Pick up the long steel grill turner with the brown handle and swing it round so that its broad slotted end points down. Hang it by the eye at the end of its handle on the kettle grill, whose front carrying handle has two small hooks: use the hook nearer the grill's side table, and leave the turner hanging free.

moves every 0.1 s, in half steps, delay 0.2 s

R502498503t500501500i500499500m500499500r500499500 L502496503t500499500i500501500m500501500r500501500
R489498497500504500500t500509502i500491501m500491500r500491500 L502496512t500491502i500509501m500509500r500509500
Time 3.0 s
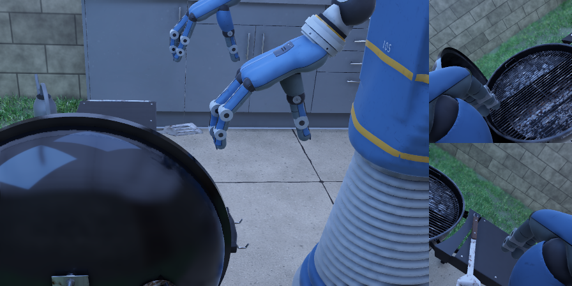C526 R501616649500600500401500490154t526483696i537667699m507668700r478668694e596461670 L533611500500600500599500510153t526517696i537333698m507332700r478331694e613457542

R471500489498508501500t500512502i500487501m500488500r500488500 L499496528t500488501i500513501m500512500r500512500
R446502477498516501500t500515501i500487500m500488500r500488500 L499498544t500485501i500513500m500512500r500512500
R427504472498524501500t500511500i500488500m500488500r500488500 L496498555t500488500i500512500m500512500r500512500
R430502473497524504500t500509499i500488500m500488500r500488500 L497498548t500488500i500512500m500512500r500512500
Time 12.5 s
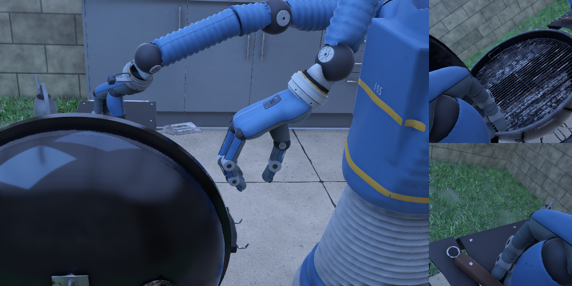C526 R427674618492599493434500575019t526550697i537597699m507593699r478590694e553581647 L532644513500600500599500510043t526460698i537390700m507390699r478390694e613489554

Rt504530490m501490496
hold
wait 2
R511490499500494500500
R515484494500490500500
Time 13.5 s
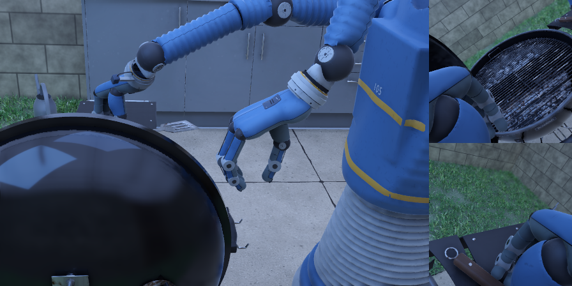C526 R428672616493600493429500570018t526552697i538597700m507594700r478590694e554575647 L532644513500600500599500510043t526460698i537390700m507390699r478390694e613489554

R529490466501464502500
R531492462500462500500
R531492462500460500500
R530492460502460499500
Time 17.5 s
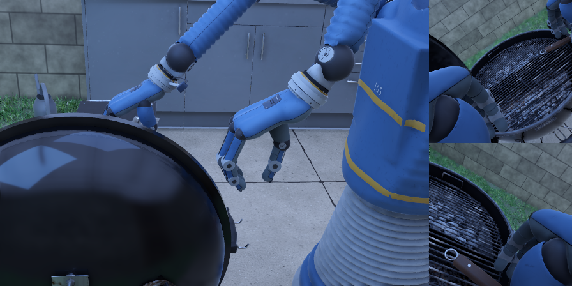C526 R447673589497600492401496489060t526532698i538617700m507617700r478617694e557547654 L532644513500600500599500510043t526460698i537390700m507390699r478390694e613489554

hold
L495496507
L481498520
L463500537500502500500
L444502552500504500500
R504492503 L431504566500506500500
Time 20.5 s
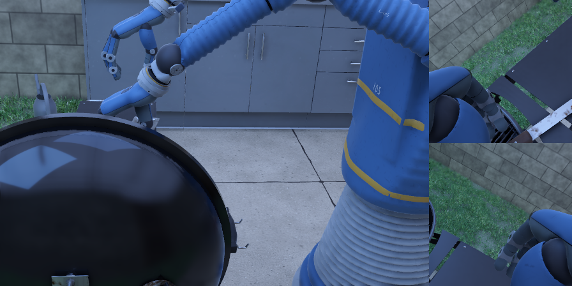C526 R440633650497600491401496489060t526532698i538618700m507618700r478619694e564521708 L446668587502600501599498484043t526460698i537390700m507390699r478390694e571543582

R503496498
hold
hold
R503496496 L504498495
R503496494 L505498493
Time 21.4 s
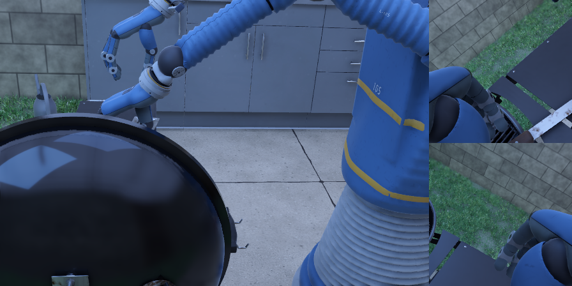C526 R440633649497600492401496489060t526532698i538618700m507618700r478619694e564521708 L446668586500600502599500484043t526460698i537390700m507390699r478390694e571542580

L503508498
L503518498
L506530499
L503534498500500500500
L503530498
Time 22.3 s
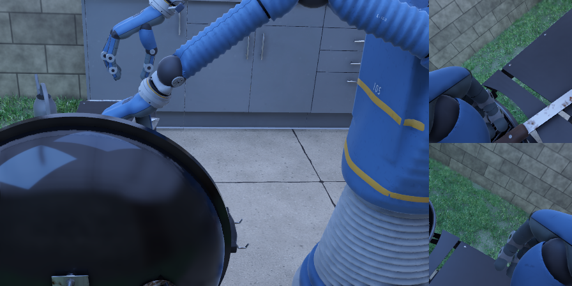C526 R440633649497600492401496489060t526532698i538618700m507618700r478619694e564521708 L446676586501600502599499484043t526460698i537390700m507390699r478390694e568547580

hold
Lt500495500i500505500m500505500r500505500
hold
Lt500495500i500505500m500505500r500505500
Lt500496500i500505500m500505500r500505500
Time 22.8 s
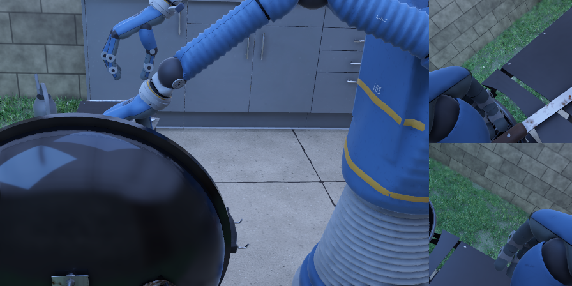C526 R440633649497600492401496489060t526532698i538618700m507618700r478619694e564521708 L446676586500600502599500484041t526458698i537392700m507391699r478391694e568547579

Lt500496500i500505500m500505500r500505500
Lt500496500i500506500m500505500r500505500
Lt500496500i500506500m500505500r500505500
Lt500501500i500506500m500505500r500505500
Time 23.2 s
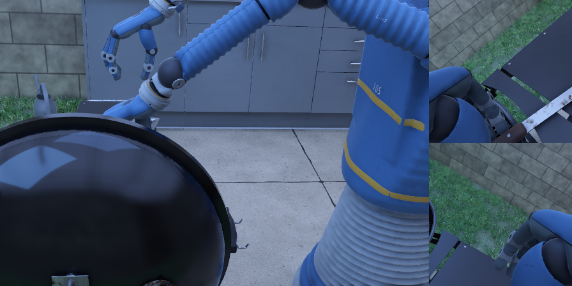C526 R440633649497600492401496489060t526532698i538618700m507618700r478619694e564521708 L446676586501600502599500484027t527452698i537399700m507399699r478398694e568547579

Li500500499m500505500r500505500
Lm500505500r500505500
Lm500505500r500505500
Lt500493499i500503500m500501500
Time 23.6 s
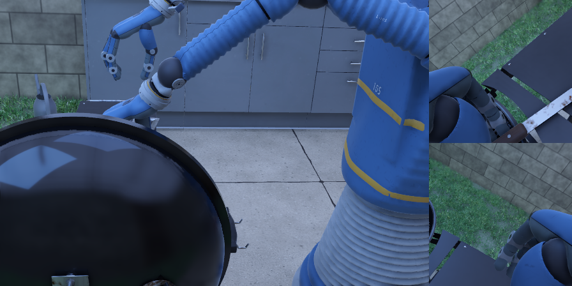C526 R440633649497600492401496489060t526532698i538618700m507618700r478619694e564521708 L446676586500600502599500484022t527452698i537403700m507405700r478405694e568547579

Lt501480495i500510498m500503498
Lt502469490i499516495m500506496
Lt503468489i499517494m500509495
Lt503468489i499519493m501511495r500505498
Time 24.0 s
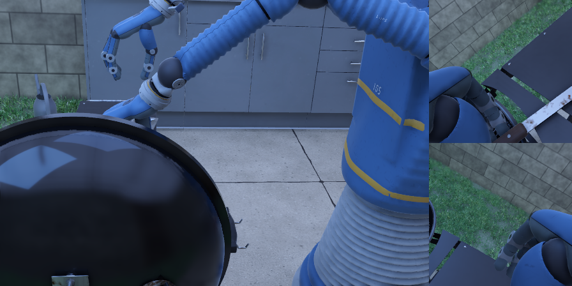C526 R440633649497600492401496489060t526532698i538618700m507618700r478619694e564521708 L446676586500600501599500484019t527450698i537404700m507407700r478409694e568547579

hold
hold
L503488496
L503480496
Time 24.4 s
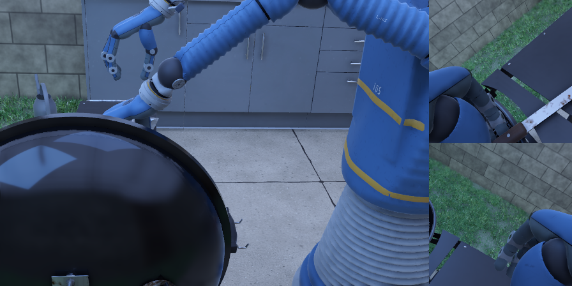C526 R440633649497600492401496489060t526532698i538618700m507618700r478619694e564521708 L446676587500600502599500484017t527449698i536404699m507407699r478410693e568547579

L503462496
R503494498 L505448497
L508434498e507486505
L511430499e506480494
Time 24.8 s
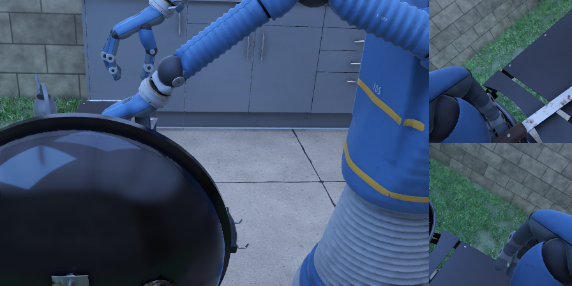C526 R440633649497600492401496489060t526532698i538618700m507618700r478619694e564521708 L446674586500600502599500484017t527449698i536404699m508407699r478411693e569546580

L512436498e507480492
L513450499e503490496
L511470499
L506482499
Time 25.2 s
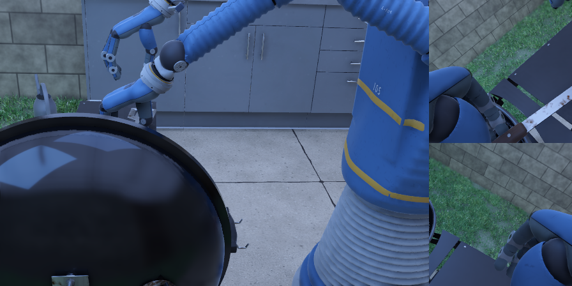C526 R440633649497600492401496489060t526532698i538618700m507618700r478619694e564521708 L447663586500600501599500484017t527449698i536404699m508407699r478411693e572538580

hold
L503494498
hold
hold
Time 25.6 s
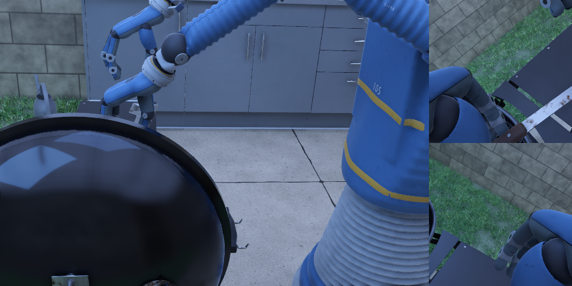C526 R440633649497600492401496489060t526532698i538618700m507618700r478619694e564521708 L448660587500600501599500484017t527449698i536404699m508407699r478411693e574536580

R503496498
L503494501
hold
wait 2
L525490500502506499500
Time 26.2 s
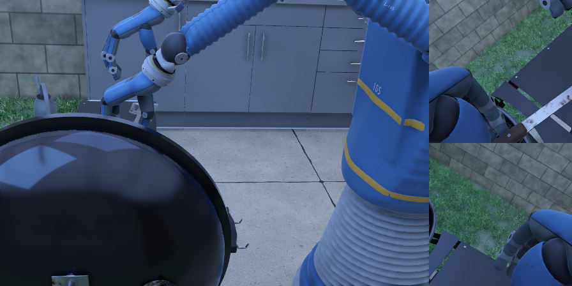C526 R440633649497600492401496489060t526532698i538618700m507618700r478619694e564521708 L448659587500600501599500484017t527449698i536404699m508407699r478411693e574536580

L549484498503514501500
L574476498503522501500
L590474498503530501500e515440407
L601474501503538498500e516446388
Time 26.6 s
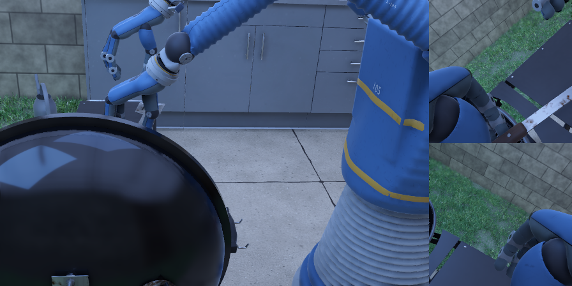C526 R440633649497600492401497489060t526532698i538618700m507618700r478619694e564521708 L453658587500600501598500479017t527449698i536404699m508407699r478411693e575532578

L606478501504542495500e515456379
L606482501506544494500e514472382
L603486500506546494500t501468489i500519493r500502500e512484390
L600488499506548494500e510494403
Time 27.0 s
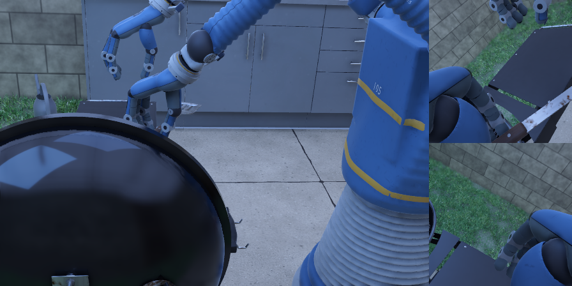C526 R440633649497600492401497489060t526532698i538618700m507618700r478619694e564521708 L470654587499600500591501459017t527449698i536404699m508407699r478411693e581518559

L597492497503546494500e507500418
L594496496503546494500e506502442
L592500497501546497500
L588504497497544502500
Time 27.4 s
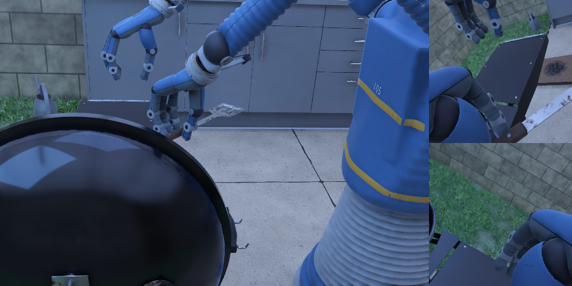C526 R440633649497600492401496489060t526532698i538618700m507618700r478619694e564522708 L486653587499600501576501435017t527449698i537404699m508407699r478411694e585513540

L583504497492540507500e511492487
L580506496487538510500e513488490
L580510496484538513500
L579514495485538515500
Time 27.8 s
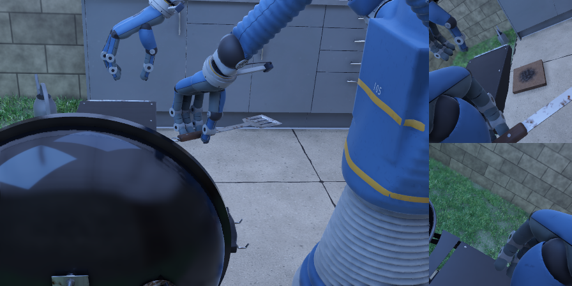C526 R440633649497600492401497489060t526532698i538618700m507618700r478619694e564522708 L501654587495600497557501418017t527449698i537404699m508407699r478411694e590510530

L577516494487536518500e511504457
L575520490488536520500e508512445
L574522489489534522500e507524430
L572524485489534522500e505540410
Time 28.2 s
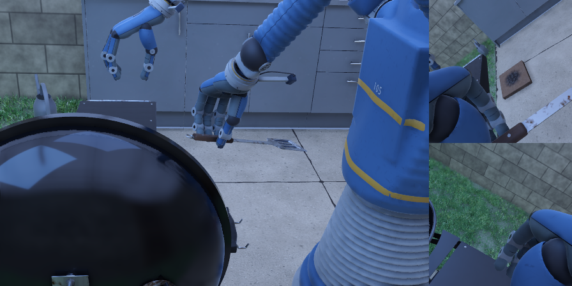C526 R440633649497600492401497489060t526532698i538618700m507618700r478619694e564522708 L513656586481598490538498407017t527449698i537404699m508407699r478411694e594508522

L571528483490534524500e504558397
L568532483491534525500e505578385
L568536483492534527500e510600373
L569540480494534531500e517626358
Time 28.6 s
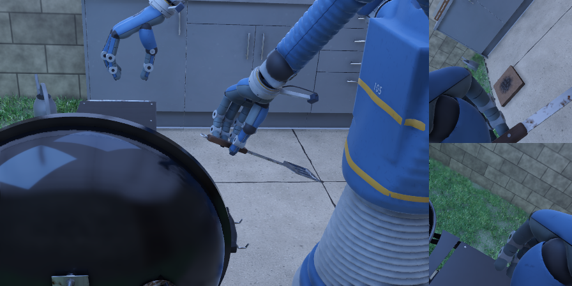C526 R440633649497600492401496489060t526532698i538618700m507618700r478619694e563522708 L524660583464592488520495402017t527449698i537404699m508407699r478411694e597514504

L562540475496532530500e527636364
L555544472499530530500e538642371
L552548471499530530500e548652381
L545546470500526530500e558650399
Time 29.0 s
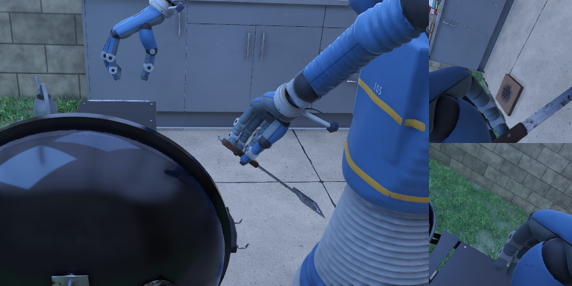C526 R440633649497600492401496489060t526532698i538618700m507618700r478619694e564522708 L534667579444582493501492400017t527449698i537404699m508407699r478411694e601534479

L540544473501524527500e570648408
L534540474502520524500e574638427
L527534478502516520500t500469489i500520493m500509496r501503499e574626440
L521530479503514517500e574610452
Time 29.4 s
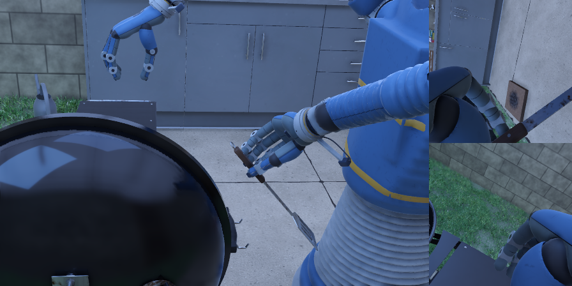C526 R440633649497600492401496489060t526532698i538618700m507618700r478619694e563522708 L541676574427569503486490401017t527449698i537404699m508407699r478411694e616568454

L519528480502512515500e569598464
Re486518496 L517526481503510517500e569588471
L516522487503508514500e560578480
L512518489502506512500e551564485
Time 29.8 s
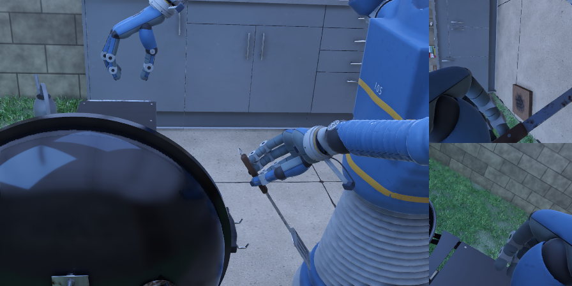C526 R440633649497600492401496489060t526532698i538618700m507618700r478619694e563522708 L543681571421561509480489403017t527449698i538404699m507407699r478411694e629587446

L510516490503504510500e546554488
L510516490503504510500e544550492
L510516490503504510500e541548495
L510514492501504511500e539548496
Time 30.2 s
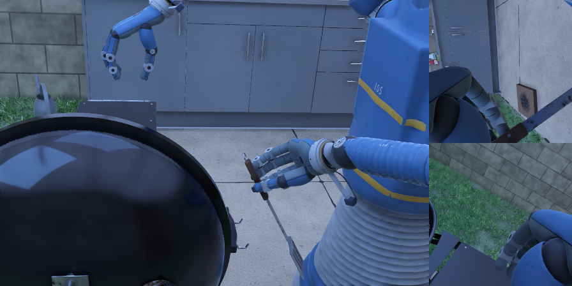C526 R440633649497600492401496489060t526532698i538618700m507618700r478619694e563522708 L545684569418555512478489403017t527449698i538404699m507407699r478411694e637595444

L510514492501504511500e539544496
L510516490501502511500e539546501
L509516491501502511500r500504498e535540501
L508514493500502509500e535542501
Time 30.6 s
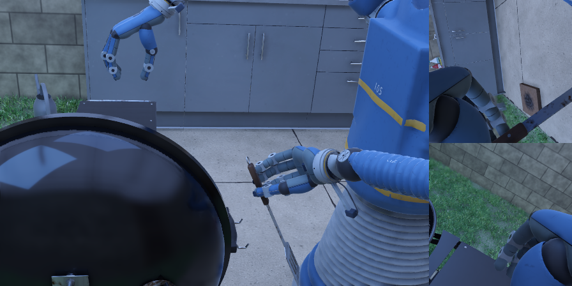C526 R440633649497600492401496489060t526532698i538618700m507618700r478619694e563522708 L546687567415550515477489403017t527449698i538404699m507407699r478411694e645604443

L506512494500500509500e531540503
L507512492502500508500e532538505
L507512492502500508500e532536505
L507514492500500509500e531536506
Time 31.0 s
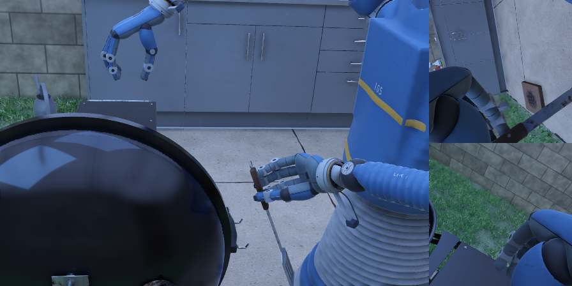C526 R440633649497600492401496489060t526532698i538618700m507618700r478619694e563522708 L547690566412545516476488404017t527449698i538404699m507407699r478411693e654612443

L505514493500498509500e530540509
L505514493500498509500e530538509
L508512493500498509500e527532508
L508512493500500509500e527530508
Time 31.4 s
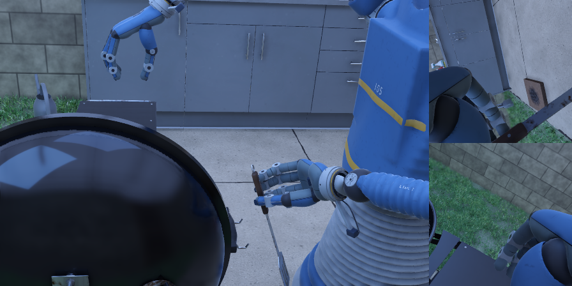C526 R440633649497600492401496489060t526532698i538618700m507618700r478619694e563522708 L547693564410540516477488403017t527449698i538404699m507407699r478411693e661618444

L507514492500500509500e525530509
L506518490501498511500
L505524488502498512500
L505532484502498515500
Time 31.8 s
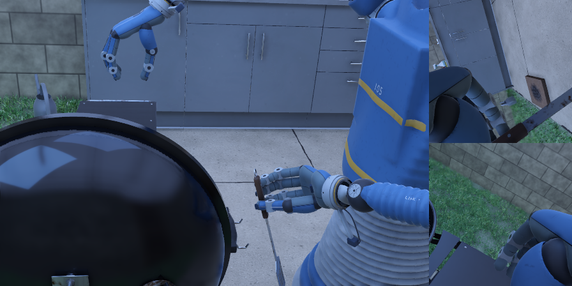C526 R440633649497600492401496489060t526532698i538618700m507618700r478619694e563522708 L548695563408536517477488403017t527449698i538404699m507407699r478411693e665622445

L504536479500498516500
L505536481501498518500
L503542477502498520500
L499566469503498526500e529560532
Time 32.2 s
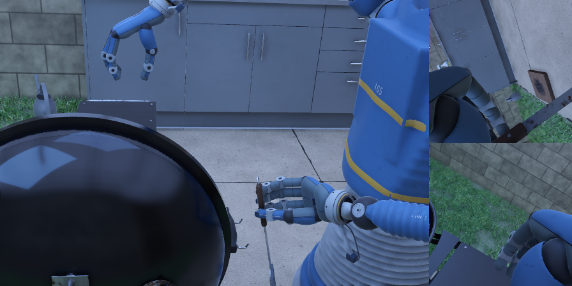C526 R440633649497600492401496489060t526532698i538618700m507618700r478619694e563522708 L548700559405527518478488403017t527449698i538404699m507407699r478411693e673629448

L491590459503498530500e509566536
L483596457502498529500e484562532
L475584464502498520500e464550527
L472564474499496510500e454532516
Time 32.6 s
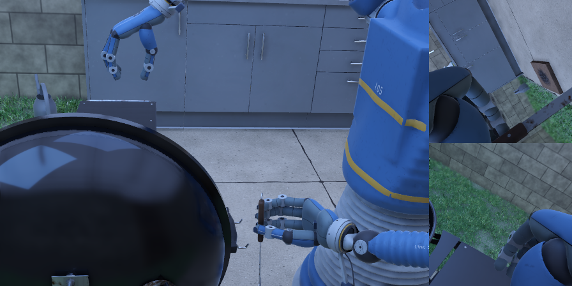C526 R440633649497600492401496489060t526532698i538618700m507618700r478619694e563522708 L547712554402511519480488403017t527449698i538404699m507407699r478411693e679638452

L474544487e456516508
L484524493e471506502
L495508498497498495500e486500499
hold
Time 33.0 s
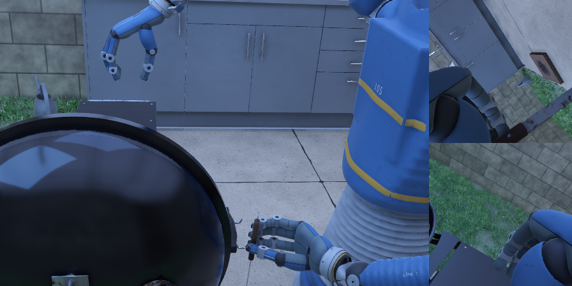C526 R440633649497600492401496489060t526532698i538618700m507618700r478619694e563522708 L542723549402503517482487402017t527449698i538404699m507407699r478411693e672646456

hold
hold
hold
hold
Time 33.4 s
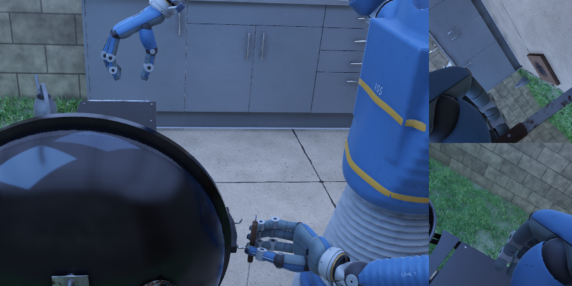C526 R440633649497600492401496489060t526532698i538618700m507618700r478619694e563522708 L542724549402505517483487402017t527449698i538404699m507407699r478411693e671645456

L499496503
hold
L499496503
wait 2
L481498499
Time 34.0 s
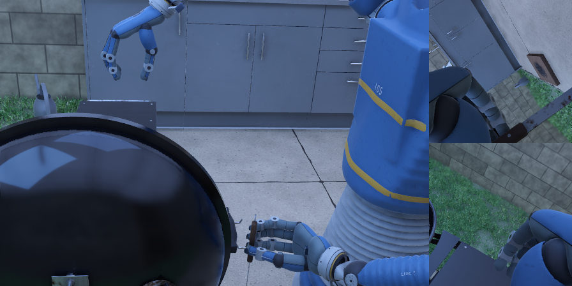C526 R440633649497600492401496489060t526532698i538618700m507618700r478619694e563522708 L541724549402505517483487402017t527449698i538404699m507407699r478411693e671645456

L464500497499500498500e454500500
L459500496501500497500e447496500
L469500497e453494498
L478500498e465494499
L482498501e468498500
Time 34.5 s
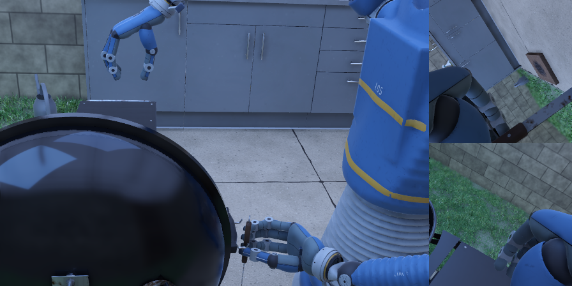C526 R440633649497600492401496489060t526532698i538618700m507618700r478619694e563522708 L537725549402505517483487402017t527449698i538404699m507407699r478411693e666646456

L484500500e470498500
L484504500499500498500
L486506499
L486506499e471502505
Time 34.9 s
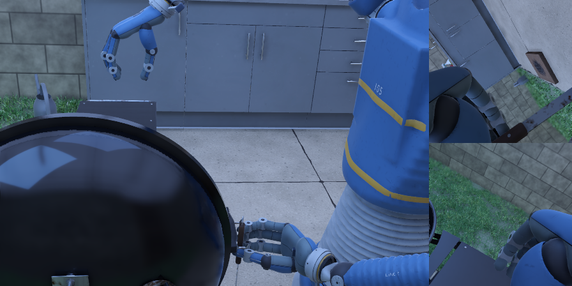C526 R440633649497600492401496489060t526532698i538618700m507618700r478619694e563522708 L533725548402506517483488402017t527449698i538404699m507407699r478411693e661645456

L488506500e470500503
L491508500e472500504
L494506501e477500504
L498504501e479500503
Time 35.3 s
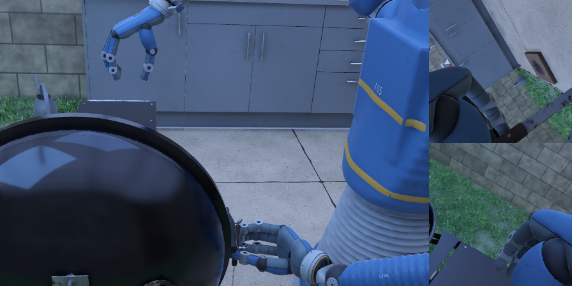C526 R440633649497600492401496489060t526532698i538618700m507618700r478619694e563522708 L530727548402506517482488402017t527449698i538404699m507407699r478411693e658645456

Le485500502
Lt499469490i498521493m500509497r501505498
hold
hold
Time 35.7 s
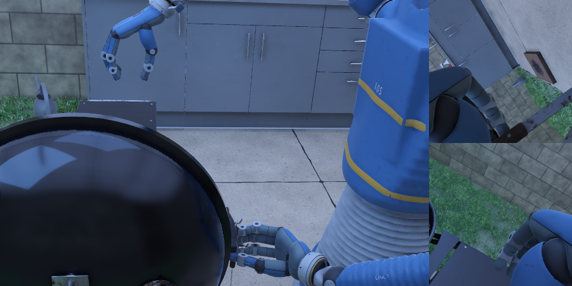C526 R440633649497600492401496489060t526532698i538618700m507618700r478619694e563522708 L529729548402507517482488402017t527449698i538404699m507407699r478411693e655644456

hold
Lt500476493i500515495m501506498r500503499
L501496502t500492498i500505498m500502499r500501500
Lt500501500i500499500m500499500r500499500
Lt500502500i500498500m500498500r500498500
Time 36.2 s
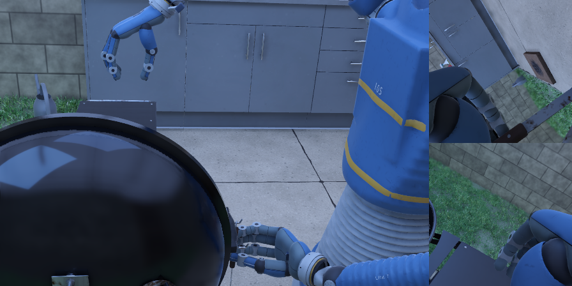C526 R440633649497600492401496489060t526532698i538618700m507618700r478619694e563522708 L529729548402507517482487402018t526450698i536405700m507408700r478411693e655644456

Lt500503500i500497500m500497500r500496500
Lt500503500i500496500m500496500r500495500
Lt500510500i500489500m500486500r500483500
Lt500516500i500482500m500479500r500475500
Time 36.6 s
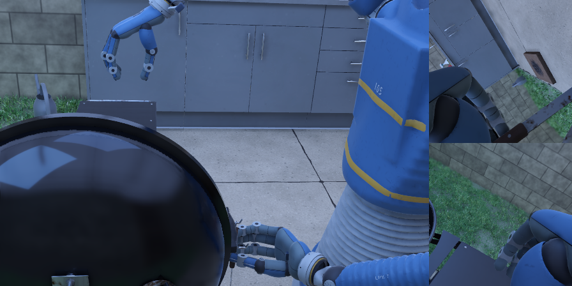C526 R440633649497600492401496489060t526532698i538618700m507618700r478619694e563522708 L529729548402507517482487402024t526453698i536401700m507405700r478408694e655644456

Lt500518500i500480500m500478500r500481500
Lt500511500m500486500r500484500
Li501494500
Lr500495500
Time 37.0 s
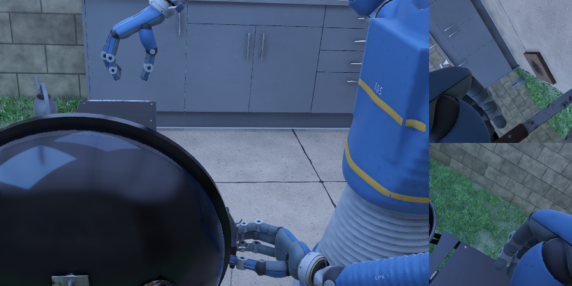C526 R440633649497600492401496489060t526532698i538618700m507618700r478619694e563522708 L529729548402507517482487402064t526471698i536380700m507381700r478383694e655644456

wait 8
L503496501
L511496499
L523494496
L541494495e505480488
